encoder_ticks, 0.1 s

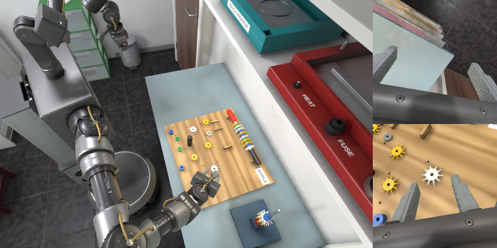R joints 62 102 -95 116 -10 5 -105, 420 -529 114, 69 32 -65, 41 -91 0, 49. L joints 150 28 -119 137 -53 37 -162, 349 190 333, 0 0 -100, 0 100 0, 110. Torso joints 769. Base. Camera 144 -731 1017, 30 46 -83, 84 -54 1
2756,3211,969,3363,1930,2105,853,49,3751,2366,695,3606,1445,2470,203,110,769,0,0,2048

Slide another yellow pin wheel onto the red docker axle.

2731,3165,953,3395,1954,2089,807,49,3751,2366,695,3604,1445,2471,202,110,769,0,0,2048
